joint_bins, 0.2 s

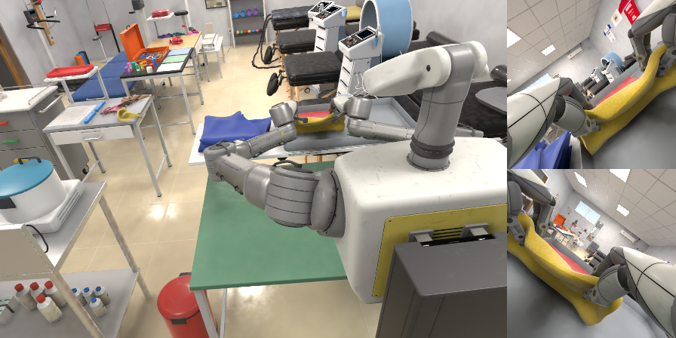R joints 60 29 -59 80 6 -53 69, 856 -51 368, 48 7 -87, 86 12 49, 3, tips 16 37 135, 26 55 136, 5 57 136, -11 53 132. L joints 63 41 -67 80 16 -35 68, 870 114 369, 47 -15 -87, -83 26 -49, 5, tips 16 -35 136, 26 -55 136, 9 -57 137, -11 -51 131. Torso joints 861. Base. Camera -408 304 1028, 82 1 -57, -6 -99 -10

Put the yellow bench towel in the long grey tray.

128 129 128 132 131 125 127 0 128 128 128 128 128 128 128 128 128 128 128 128 127 129 127 131 128 125 128 0 128 128 128 128 128 128 128 128 128 128 128 128 128 128 128 128
